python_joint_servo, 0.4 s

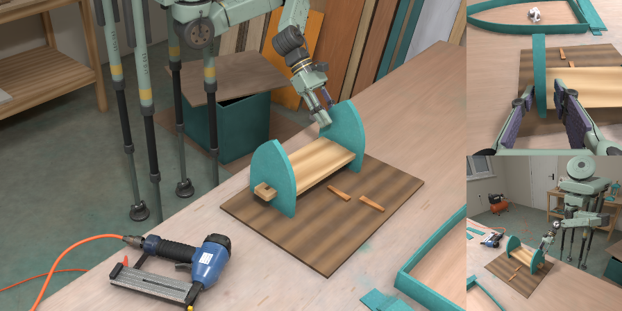R joints -79 104 87 129 120 58 -67, 765 87 137, 74 2 -68, 3 -100 0, 36. Torso joints 608. Base. Camera 1542 -860 884, -64 49 -59, 62 79 0
arm.servo_j([-1.376, 1.815, 1.515, 2.258, 2.096, 1.017, -1.171])
arm.gripper.move(0.036)
torso.move(0.608)
base.move(0.000, 0.000, 0.000)

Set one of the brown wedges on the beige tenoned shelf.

arm.servo_j([-1.483, 1.866, 1.382, 2.333, 1.928, 1.026, -1.088])
